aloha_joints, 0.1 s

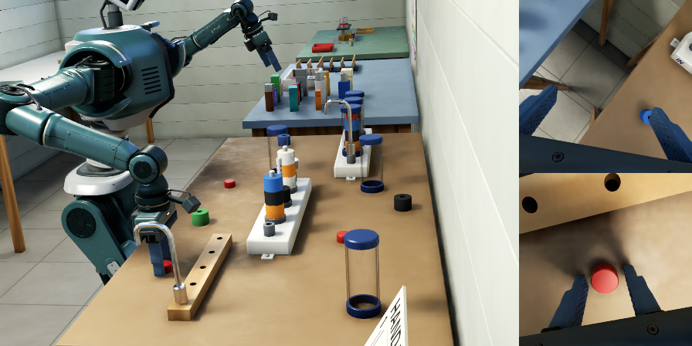R joints 81 102 -103 101 -92 68 0, 289 -555 16, 2 1 -100, 0 -100 -1, 44. L joints 139 105 -111 121 -104 101 39, 345 504 234, 37 18 -91, 44 -90 0, 110. Torso joints 416. Base. Camera 753 -1750 588, -20 93 -30, 98 18 -8
[2.431, 1.840, -1.944, 2.115, -1.811, 1.755, 0.681, 1.00, 1.417, 1.773, -1.792, 1.767, -1.602, 1.184, -0.006, 0.40, 0.416, 0.000, 0.000, 0.000]

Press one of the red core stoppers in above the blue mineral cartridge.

[2.430, 1.839, -1.944, 2.115, -1.811, 1.755, 0.682, 1.00, 1.414, 1.772, -1.795, 1.767, -1.603, 1.178, -0.005, 0.40, 0.416, 0.000, 0.000, 0.000]
